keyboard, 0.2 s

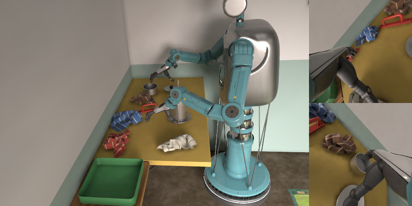R -4 774 1696, 1 100 0, -99 1 10, 96, tips 16 -32 110, 21 126 110, 4 126 112. L -20 773 1167, 0 100 0, 96 0 -30, 96, tips 15 33 110, 21 -126 110, 4 -127 111. Base. Camera 865, -4 48 87, 100 8 0

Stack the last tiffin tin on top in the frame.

R> a36 f2 w13 e3
